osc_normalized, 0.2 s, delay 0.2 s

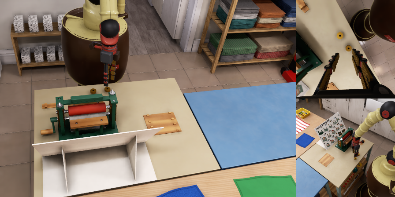R 374 -156 93, -1 0 -100, -61 79 0, 46. Base. Camera 1307 -782 1017, -53 51 -68, 62 78 11

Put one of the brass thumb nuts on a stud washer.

[-0.013, 0.005, -0.054, 0.001, 0.004, 0.034, 0.30, 0.000, 0.000, 0.000]
